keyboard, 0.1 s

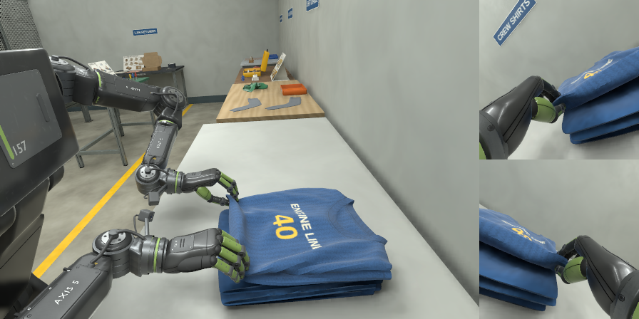R -38 406 404, 64 76 12, 76 -65 -1, 3, tips 12 43 122, 22 61 126, 3 61 127, -13 52 122, -27 53 109. L -56 410 632, 64 76 -1, -76 64 -12, 0, tips 19 -44 122, 20 -62 126, 3 -58 125, -12 -53 121, -27 -54 109. Base. Camera 503, -3 41 91, 100 8 0

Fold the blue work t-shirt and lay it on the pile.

R> x3 L> x1
